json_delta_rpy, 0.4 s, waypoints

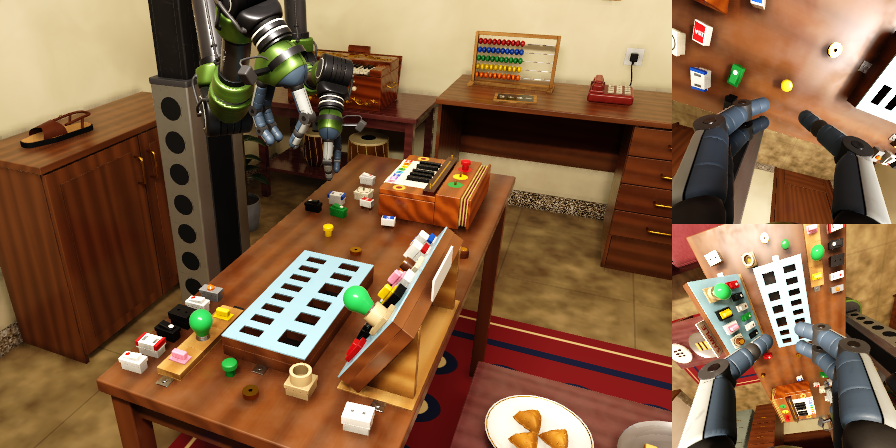R 423 -521 1202, -1 0 -100, -99 17 1, 24, tips 0 -21 145, 12 20 147, -12 20 147. L 331 -112 978, 0 0 -100, 26 -97 0, 32, tips 0 25 146, 12 -24 147, -12 -24 147. Base. Camera 862 -1344 1511, -35 82 -45, 92 39 0

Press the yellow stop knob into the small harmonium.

{"right": {"position": {"x": 0.0, "y": -0.5, "z": -24.8}, "thumb": {"thumb_x": 0.0, "thumb_y": -0.2, "thumb_z": 0.1}, "index": {"index_x": 0.0, "index_y": 0.3, "index_z": 0.1}, "middle": {"middle_x": 0.0, "middle_y": 0.3, "middle_z": 0.1}}, "left": {"position": {"x": 0.3, "y": -0.1, "z": -25.7}, "rotation": {"roll": 0.0, "pitch": -0.1, "yaw": 0.0}, "thumb": {"thumb_x": 0.0, "thumb_y": -0.6, "thumb_z": -0.1}, "index": {"index_x": 0.0, "index_y": 0.1, "index_z": 0.1}, "middle": {"middle_x": 0.0, "middle_y": 0.1, "middle_z": 0.1}}, "base": {"forward": -0.1, "left": -0.1, "turn_left": 0.0}}
